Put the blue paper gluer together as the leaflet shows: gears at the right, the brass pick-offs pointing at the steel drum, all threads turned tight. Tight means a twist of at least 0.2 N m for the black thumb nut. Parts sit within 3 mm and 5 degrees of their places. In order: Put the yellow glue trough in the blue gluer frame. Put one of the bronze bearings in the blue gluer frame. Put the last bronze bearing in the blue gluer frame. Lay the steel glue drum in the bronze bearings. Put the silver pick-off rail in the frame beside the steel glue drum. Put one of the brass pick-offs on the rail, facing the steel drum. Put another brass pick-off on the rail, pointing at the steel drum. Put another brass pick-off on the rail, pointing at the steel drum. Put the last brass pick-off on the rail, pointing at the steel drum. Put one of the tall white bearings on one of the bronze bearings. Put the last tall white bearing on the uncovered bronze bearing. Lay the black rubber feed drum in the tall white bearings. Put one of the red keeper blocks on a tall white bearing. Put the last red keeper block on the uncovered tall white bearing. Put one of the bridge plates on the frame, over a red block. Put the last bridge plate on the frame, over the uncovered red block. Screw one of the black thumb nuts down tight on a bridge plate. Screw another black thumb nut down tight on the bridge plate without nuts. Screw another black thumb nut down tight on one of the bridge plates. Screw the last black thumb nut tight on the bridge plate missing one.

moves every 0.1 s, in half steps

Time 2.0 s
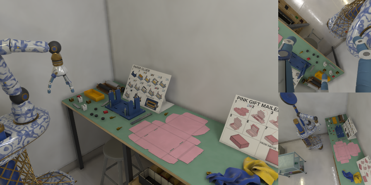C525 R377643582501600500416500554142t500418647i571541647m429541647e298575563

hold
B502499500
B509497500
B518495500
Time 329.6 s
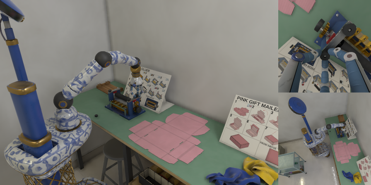C525 R488692647501600500430501571019t500484646i516508647m485510646e443602585

R502498501500614500500
R502498501498616499500
R502498501498616499500
R502498501501614498500
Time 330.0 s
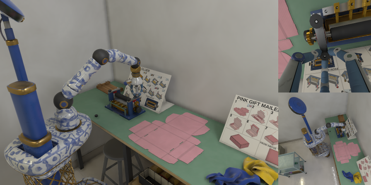C525 R488692647500600499497501600019t500483646i516508647m485509646e439600590

R502498501501614498500
R502498501500614500500
R503498502498616499500e487496518
R503498500498616499500
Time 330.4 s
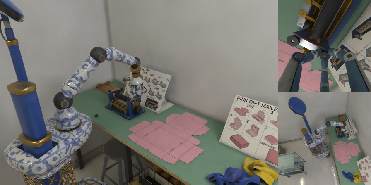C525 R488692647500600500581500559019t500483647i516508647m485509646e435598594

R503498500500614500500
R503498500500614500500
R503498500498616499500
R503498500498614499500
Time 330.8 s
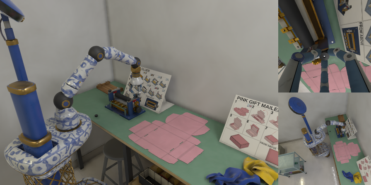C525 R488692647500600500597500478019t500483647i515508647m484509646e431597598

R503496500500614497500i485494493m512492494
R503496500500616497500
R501498498498614499500
R501498498500614500500
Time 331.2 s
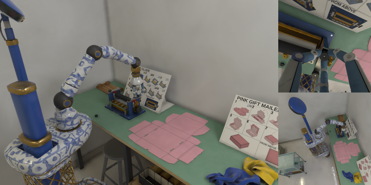C525 R488692647500600500556500417019t500483647i514509647m483508647e428597603

R501496498500614500500i487493493m514493493e487500515
R500496500498614499500
R500498500498614499500
R500496500498614499500
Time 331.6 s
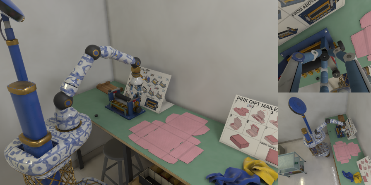C525 R488692647500600500464500407019t500484646i515509647m483509647e424597608

R500496500500608500500
R500496500500568500500
R500496500500524500500i486491492m514492492
Rt500509496i488492494m513493493
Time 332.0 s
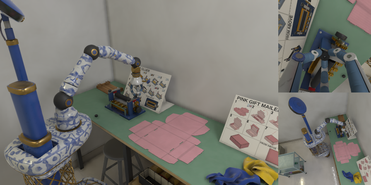C525 R488692647500600500423500437019t500484646i515509647m483509647e422598611

Rt500507497i490494495m511494495
Rt500506497i492495496m509495496
R500498500500490500500t500502499i497498499m503498499
R500498500500476500500t500499500i500500499m499500500
R500498500500456500500t500499500i501500500m499501500
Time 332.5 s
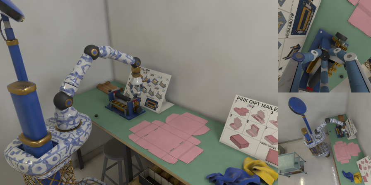C525 R488692647500600500428500430021t500483647i516510647m482509647e423598610

R500500500500438500500t500498500i502500500m499501500
R500500500500416500500t500498500i502501500m499502500e515496479
R500502500500398500500t500495499i505503499m496503499
R501502498500392500500
